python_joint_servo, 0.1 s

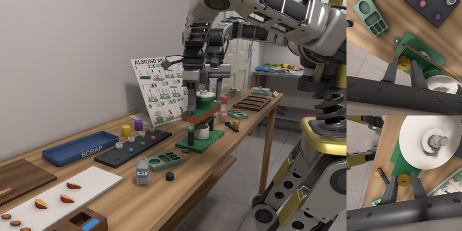R joints 97 24 -98 114 -86 83 -22, 352 -41 968, 0 0 -100, 93 36 0, 29. L joints 115 31 -120 111 -74 68 77, 396 113 969, 0 0 -100, 9 -100 0, 27. Torso joints 425. Base. Camera 231 891 1193, 27 -91 -31, -96 -28 0
right.servo_j([1.697, 0.424, -1.708, 1.992, -1.502, 1.445, -0.382])
right.gripper.move(0.029)
left.servo_j([2.015, 0.542, -2.102, 1.943, -1.298, 1.179, 1.338])
left.gripper.move(0.027)
torso.move(0.425)
base.move(0.000, 0.000, 0.000)

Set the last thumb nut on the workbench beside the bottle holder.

right.servo_j([1.681, 0.427, -1.692, 1.992, -1.511, 1.459, -0.889])
right.gripper.move(0.019)
left.servo_j([2.058, 0.519, -2.156, 1.944, -1.263, 1.134, 1.795])
left.gripper.move(0.019)
